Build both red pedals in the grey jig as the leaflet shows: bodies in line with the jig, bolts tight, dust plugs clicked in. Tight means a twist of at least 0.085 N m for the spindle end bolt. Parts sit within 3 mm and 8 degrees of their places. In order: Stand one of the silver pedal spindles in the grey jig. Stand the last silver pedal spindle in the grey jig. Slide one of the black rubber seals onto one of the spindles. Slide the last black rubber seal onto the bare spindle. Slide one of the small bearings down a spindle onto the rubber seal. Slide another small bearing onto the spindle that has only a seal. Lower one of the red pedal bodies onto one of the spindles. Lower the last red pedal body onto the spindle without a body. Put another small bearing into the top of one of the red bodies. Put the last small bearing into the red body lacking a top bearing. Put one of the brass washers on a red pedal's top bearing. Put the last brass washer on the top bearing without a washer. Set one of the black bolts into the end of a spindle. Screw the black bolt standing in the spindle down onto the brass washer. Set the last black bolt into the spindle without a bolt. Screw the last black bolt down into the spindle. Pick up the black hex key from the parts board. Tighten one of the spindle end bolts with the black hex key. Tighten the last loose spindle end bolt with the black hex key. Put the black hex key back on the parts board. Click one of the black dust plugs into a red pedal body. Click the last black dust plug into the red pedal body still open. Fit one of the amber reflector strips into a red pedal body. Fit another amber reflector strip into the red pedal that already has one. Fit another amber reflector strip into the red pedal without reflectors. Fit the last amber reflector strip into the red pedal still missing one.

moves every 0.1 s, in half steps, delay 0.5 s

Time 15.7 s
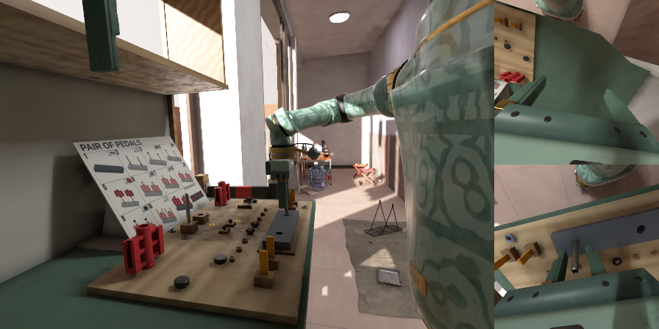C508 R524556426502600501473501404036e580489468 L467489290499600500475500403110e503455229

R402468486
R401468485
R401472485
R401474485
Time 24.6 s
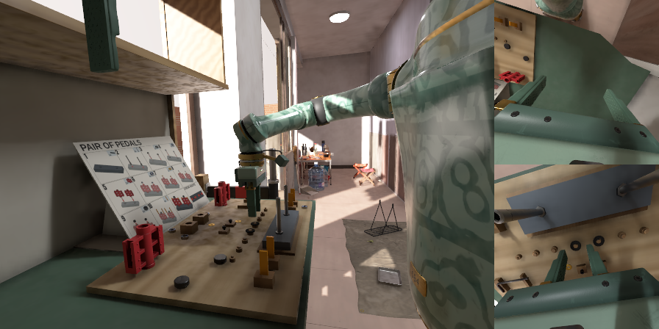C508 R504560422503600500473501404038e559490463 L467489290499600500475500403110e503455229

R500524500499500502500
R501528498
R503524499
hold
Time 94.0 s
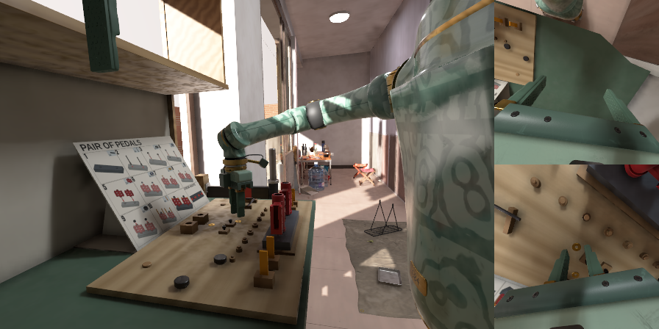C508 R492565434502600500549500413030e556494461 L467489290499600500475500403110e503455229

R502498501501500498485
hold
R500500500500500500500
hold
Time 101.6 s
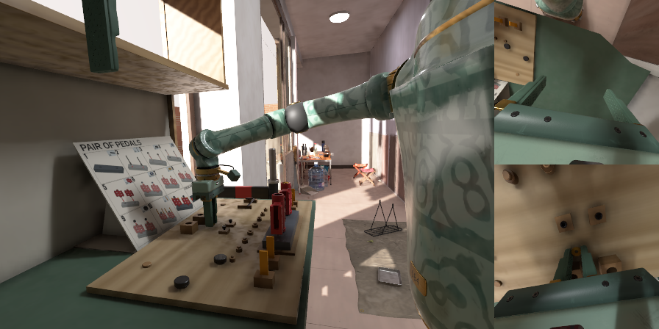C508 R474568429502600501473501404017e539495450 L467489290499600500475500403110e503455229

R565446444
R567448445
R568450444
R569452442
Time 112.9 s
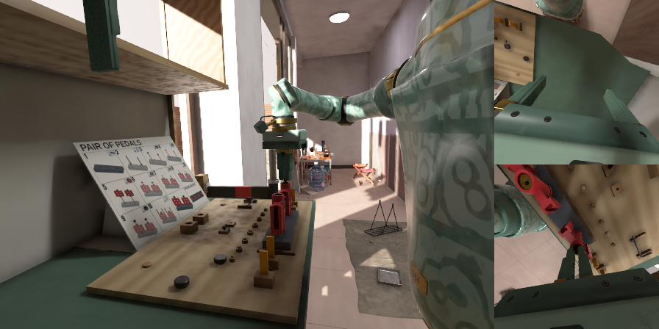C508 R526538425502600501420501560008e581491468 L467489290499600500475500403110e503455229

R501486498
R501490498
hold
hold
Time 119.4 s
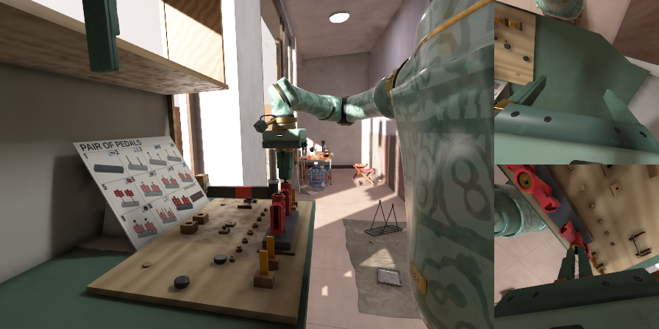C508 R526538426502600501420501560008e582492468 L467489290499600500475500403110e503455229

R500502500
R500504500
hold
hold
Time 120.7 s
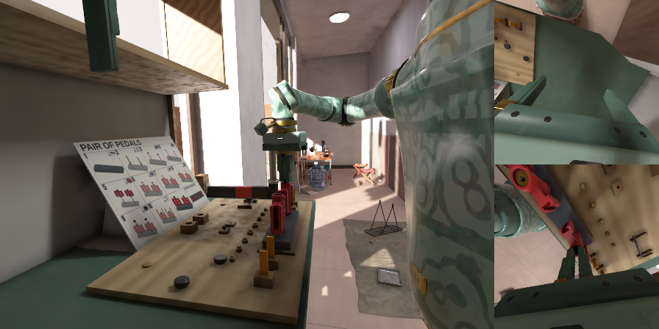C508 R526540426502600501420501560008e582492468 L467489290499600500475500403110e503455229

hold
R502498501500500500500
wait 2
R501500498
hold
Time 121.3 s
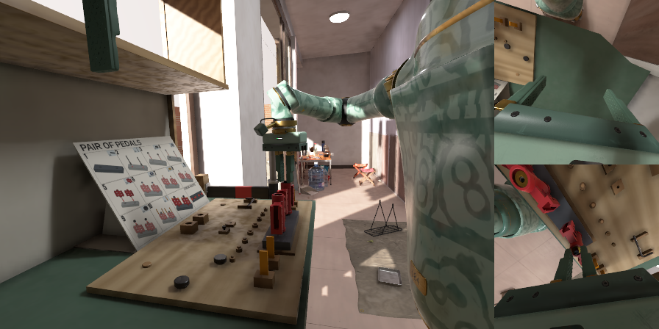C508 R526539426502600501420501560016e582492468 L467489290499600500475500403110e503455229

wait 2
R500500500500500500484
hold
R501500498
hold
R501500498500524500500
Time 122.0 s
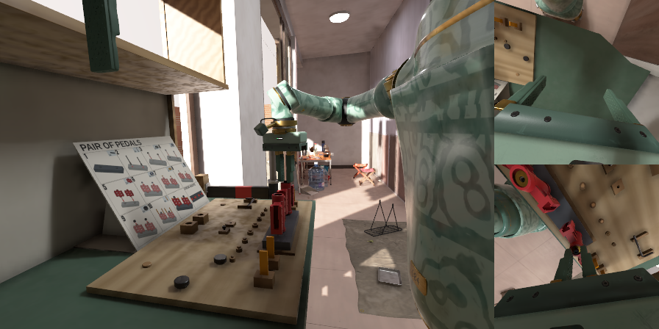C508 R526539426502600501420501560016e582492468 L467489290499600500475500403110e503455229

R500500500500568500500
R500500500500598500500
R500500500500606500500
R500500500500606500500
R500500500500608500500
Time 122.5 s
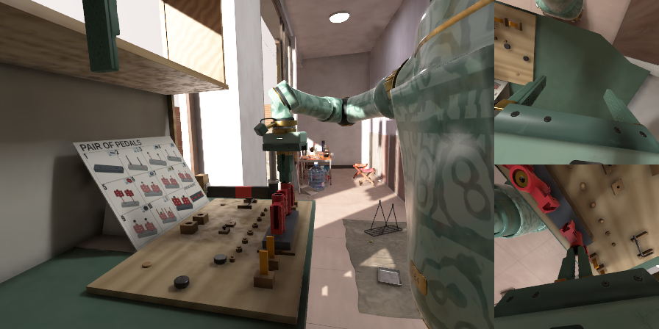C508 R526539426502600501420501560008e582492468 L467489290499600500475500403110e503455229

R500500500502608501500
R500500500502608501500
R500500500502608501500
R500500500500608500500
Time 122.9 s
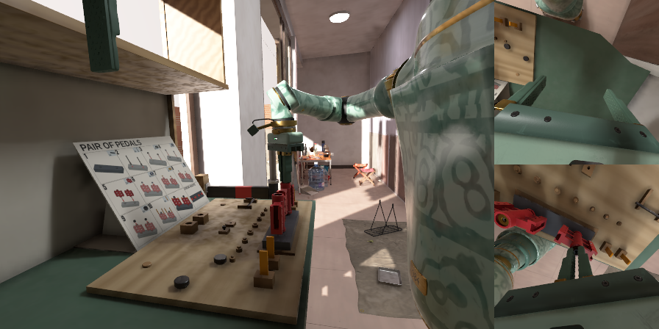C508 R526540426502600501471500596008e582491468 L467489290499600500475500403110e503455229

R500500500500608500500
R502500501500608500500
R502500501500608500500
R500500500500608500500e502488501
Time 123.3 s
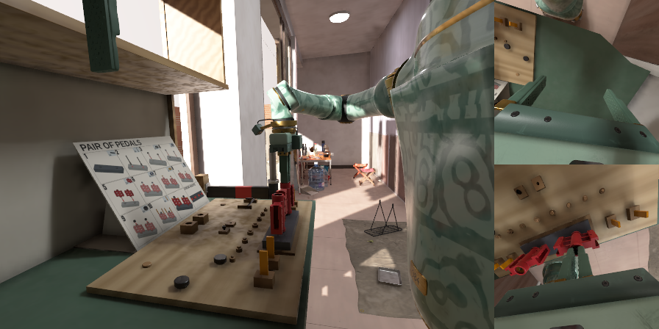C508 R526540426502600501550498587008e582490468 L467489290499600500475500403110e503455229

R500500500503608499500
R500500500503608499500
R500500500500608500500
R502500501499608502500
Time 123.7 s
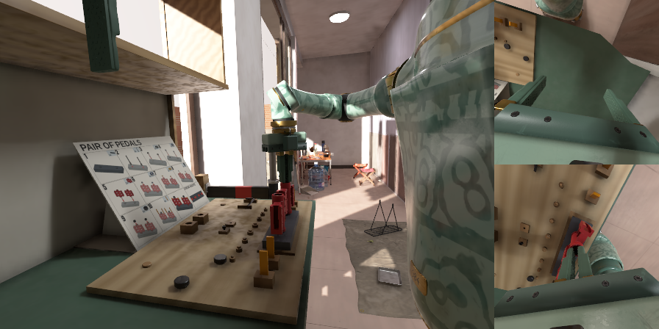C508 R526540426502600500597498523008e582489468 L467489290499600500475500403110e503455229

R502500501500608500500
R500500500500608500500
R500500500502608501500
R500500500502608501500
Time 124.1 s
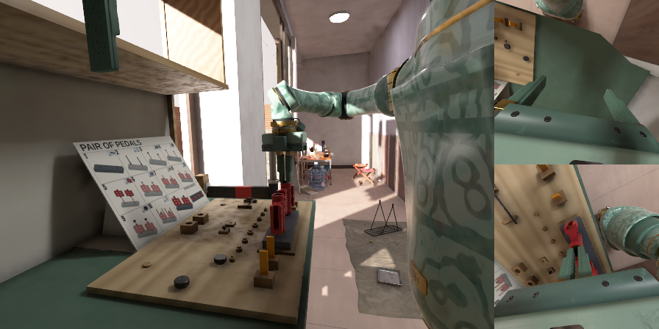C508 R526540426502600501584499445008e582487468 L467489290499600500475500403110e503455229

R500500500500608500500
R500500500500608500500
R502500501502608501500
R502500501502608501500
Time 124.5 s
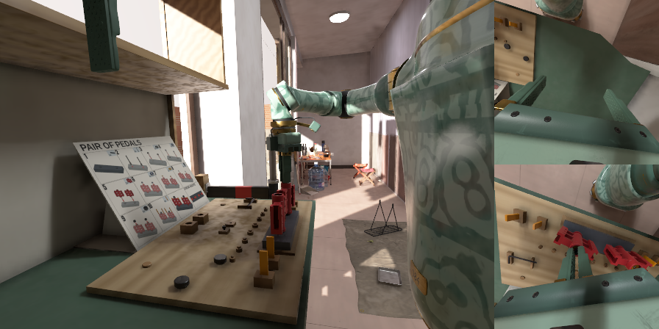C508 R526540426502600500518500402008e582486468 L467489290499600500475500403110e503455229

R500500500502584501500
R500500500500540500500
R500500500500510500500
hold
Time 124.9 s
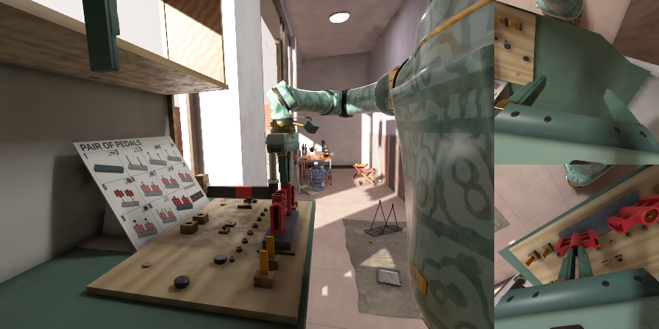C508 R526540426503600500440502420008e582485468 L467489290499600500475500403110e503455229

hold
R500498500499454502514
R500498500499410502508
R503498499500394500500e500498500
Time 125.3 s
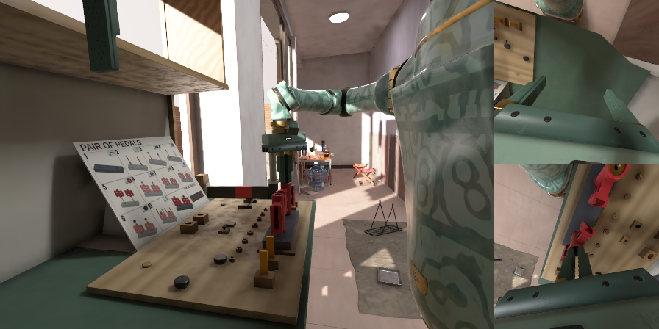C508 R526540426503600501406503466008e582484468 L467489290499600500475500403110e503455229

R503498499500392500500
R500498500500392500500
R500498500500392500500
R501498498500392500500
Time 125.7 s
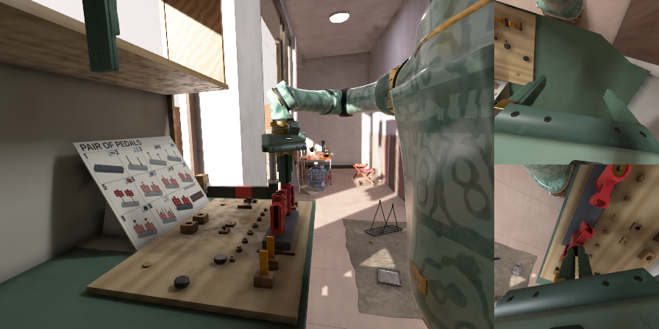C508 R526540426502600500411502454015e582485468 L467489290499600500475500403110e503455229

R503500499500392500500
R500500500500392500500
R500498500500392500500
R501498498500392500500
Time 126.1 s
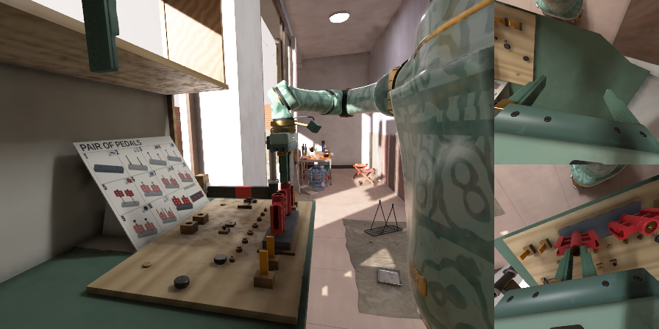C508 R526540426502600500472501404016e582485469 L467489290499600500476500403110e503455229

R503500499500392500500
R502500501500392500500
R500498500500392500500e500498500
R500498500500392500500
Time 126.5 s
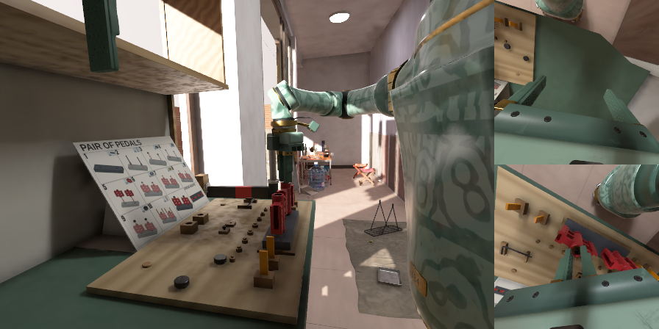C508 R526539426502600500550499414016e582487469 L467489290499600500475500403110e503455229

R500500500502392501500
R501500498500392500500
R501498498500392500500
R500498500500392500500
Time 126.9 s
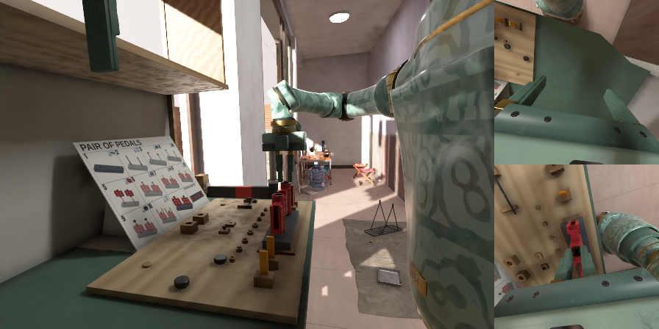C508 R526539426502600500597498477016e582488468 L467489290499600500475500403110e503455229

R502500501500392500500
R502500501499392502500
R501500498499392502500
R501500498500392500500
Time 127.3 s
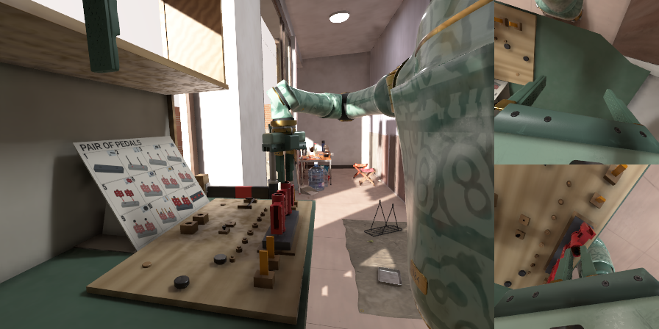C508 R526539426502600501583498555016e582489468 L467489290499600500475500403110e503455229

R501500498500392500500
R500500500500392500500e502500501
R502500501500400500500
R502498501500438500500
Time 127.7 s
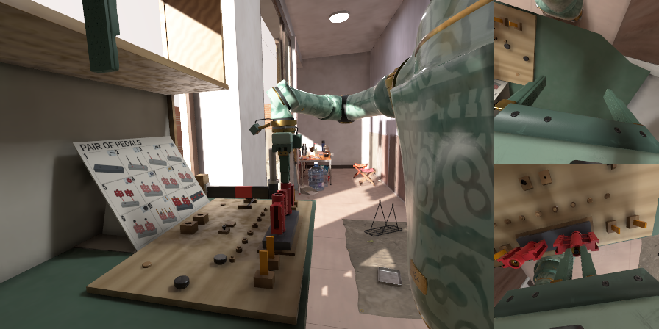C508 R526539426502600501517499599016e582490468 L467489290499600500475500403110e503455229

R501500498498478499500
R500500500500496500500
R500500500500500500500
hold
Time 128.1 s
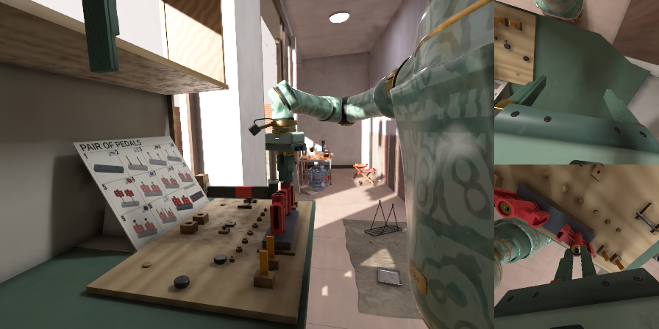C508 R526539426502600501440500580016e582491468 L467489290499600500475500403110e503455229

R501498498500508500491
R500498500500546500500
R500498500500586500500
R502498501500604500500
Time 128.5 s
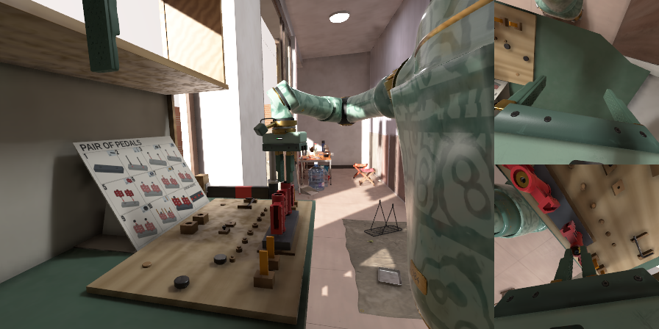C508 R526540426502600501420501560016e582492468 L467489290499600500476500403110e503455229

R502500501502608501500
R501500498502608501500
R501498498500608500500
R500498500500608500500
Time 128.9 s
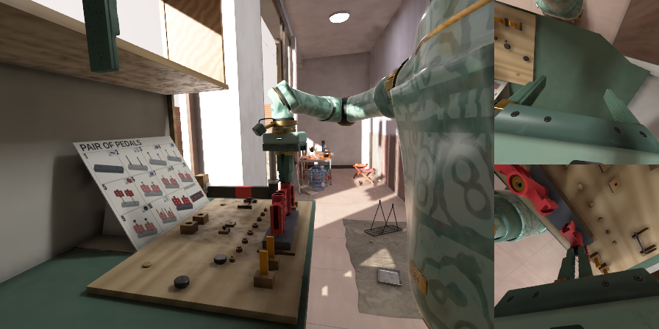C508 R526540426502600501429501571008e582491468 L467489290499600500475500403110e503455229

R500498500500608500500
R502498501500608500500
R502500501500608500500
R500500500500608500500
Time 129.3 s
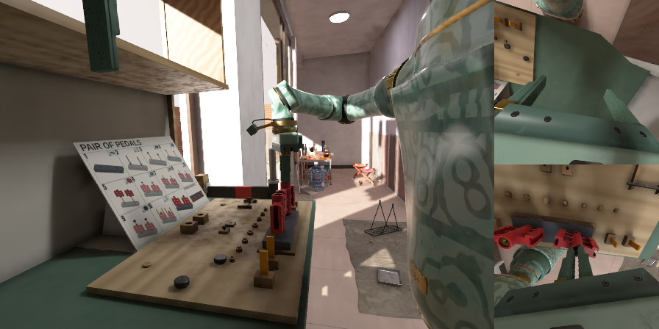C508 R526540426502600501501499600008e582490468 L467489290499600500475500403110e503454229

R501500498500608500500
R500498500501608498500
R500498500501608498500
R500500500500608500500
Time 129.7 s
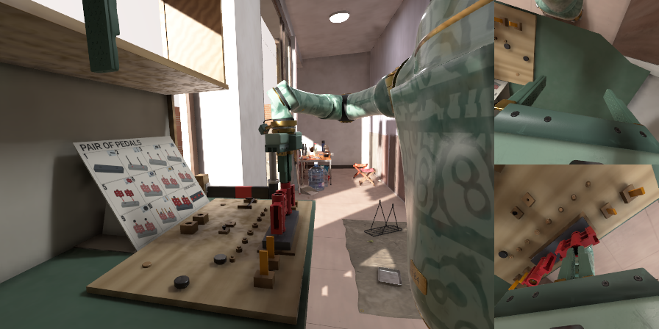C508 R526540426502600501573498568008e582489468 L467489290499600500475500403110e503455229

R503500499502608501500
R503500499500608500500
R500498500500608500500
R500498500500608500500
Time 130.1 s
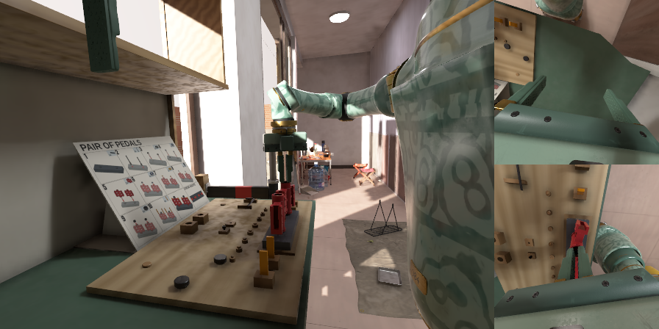C508 R526540426502600501600498493008e582488468 L467489290499600500475500403110e503455229

R500498500502608501500
R502500501500608500500e502488501
R500500500499608502500
R500498500500608500500
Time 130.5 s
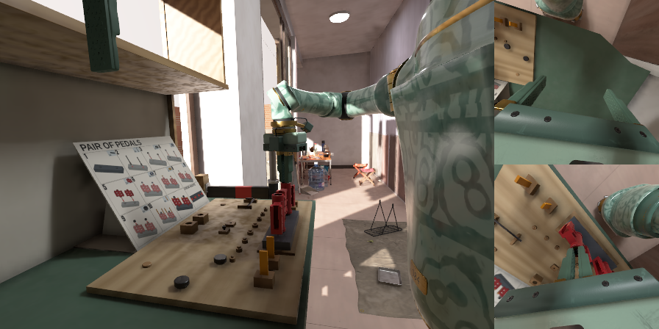C508 R526540426502600501571499429008e582487468 L467489290499600500475500403110e503455229

R502498501500608500500
R502498501502608501500
R501500498502600501500
R501500498500562500500
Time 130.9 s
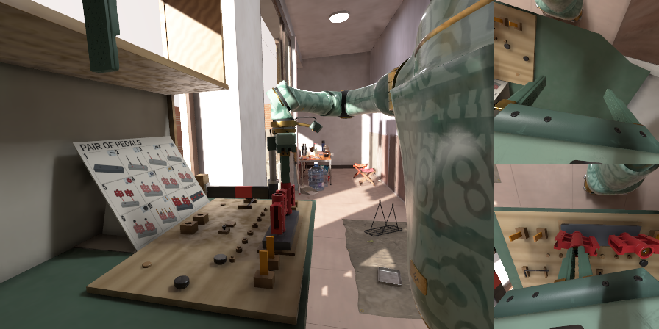C508 R526540426502600501487501401008e582485468 L467489290499600500475500403110e503455229

R500498500500524500500
hold
hold
hold
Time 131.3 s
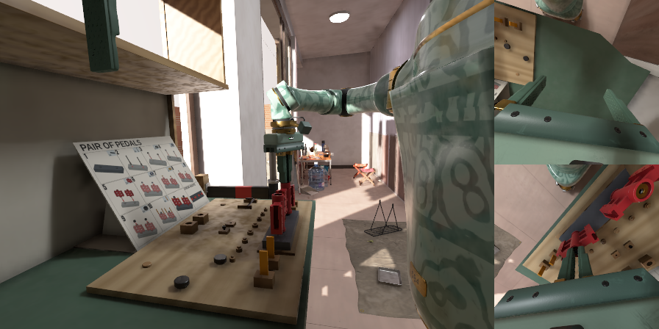C508 R526540426502600501419502441008e582484469 L467489290499600500476500403110e503455229

hold
R503498499
hold
hold
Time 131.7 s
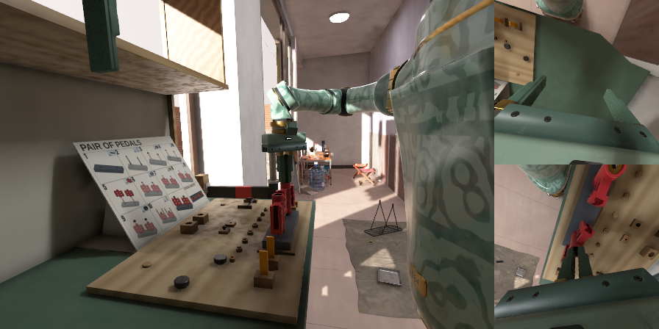C508 R526540426502600501406502467008e582484468 L467489290499600500475500403110e503455229

hold
R501496498500454500508
R501494498500408500500
R501496498498392499500
R502500501498392499500
R500500500500392500500
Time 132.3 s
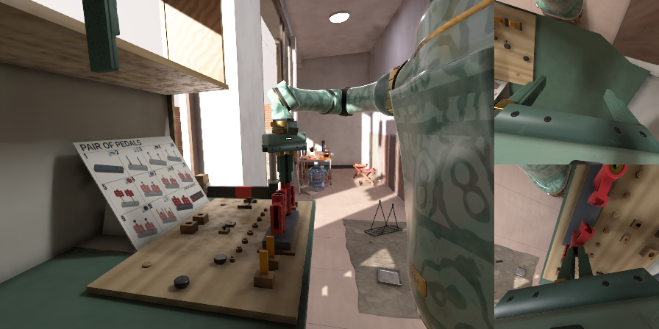C508 R526540426502600501406502467008e582484468 L467489290499600500475500403110e503455229

R500498500500392500500
R501498498500392500500e500498500
R502500501500392500500
R502500501500392500500
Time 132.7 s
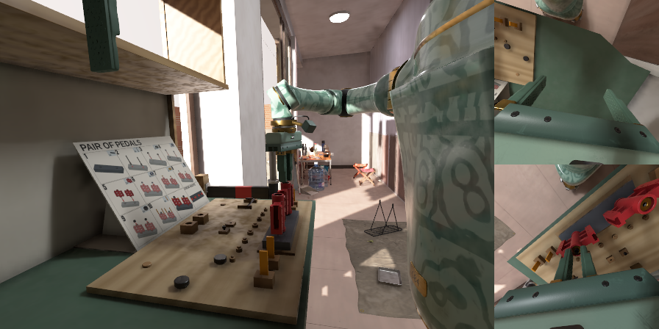C508 R526539426502600501445502417016e582485469 L467489290499600500475500403110e503455229

R501500498500392500500
R501498498500392500500
R500498500500392500500
R500498500500392500500
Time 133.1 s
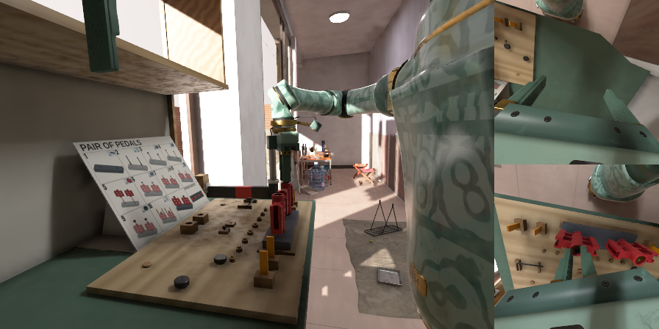C508 R526539426502600501522500403016e582486469 L467489290499600500476500403110e503455229

R500500500500392500500
R500500500500392500500
R503500499500392500500
R503498499500392500500
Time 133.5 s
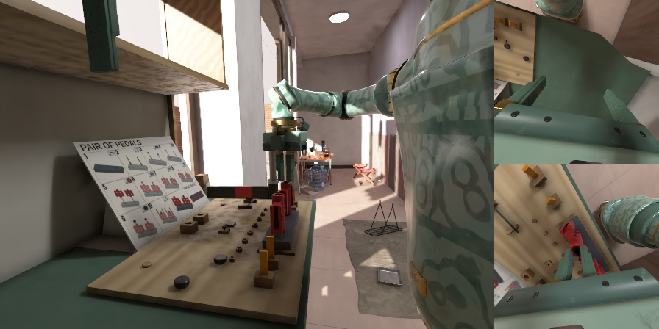C508 R526539426502600500586499449016e582487469 L467489290499600500475500403110e503455229

R500498500500392500500
R500500500500392500500e500500500
R501500498500392500500
R501498498499392502500
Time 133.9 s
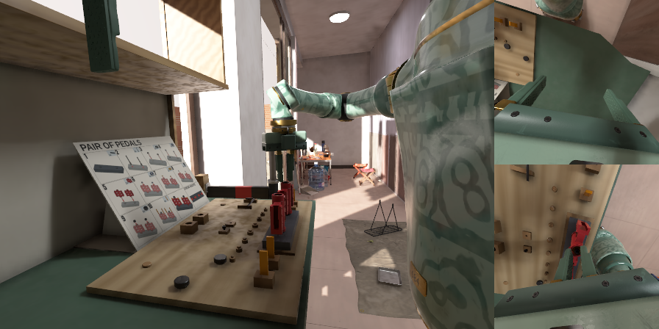C508 R526539426502600501596498528016e582488468 L467489290499600500475500403110e503455229

R501500498499392502500
R502500501500392500500
R502500501500392500500
R500500500500392500500
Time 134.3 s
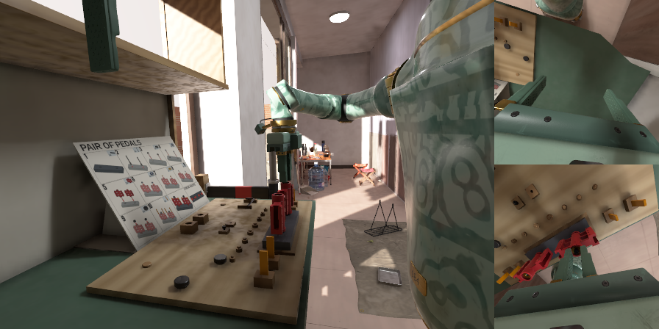C508 R526539426502600501545498589016e582489468 L467489290499600500475500403110e503455229

R501500498500400500500
R501500498500438500500
R502500501500478500500
hold
